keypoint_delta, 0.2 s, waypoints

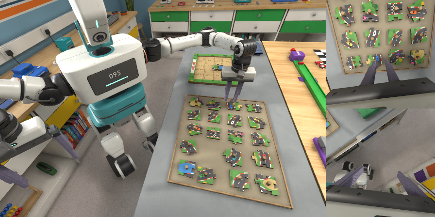R -367 433 209, 0 100 0, -81 0 -59, 128. L 288 563 599, -1 100 0, -99 -1 17, 32. Base. Camera 628, -6 71 70, 100 8 0

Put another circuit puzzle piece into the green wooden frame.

R500500500500500500500500500 L494500439501500500501500499 B500500500
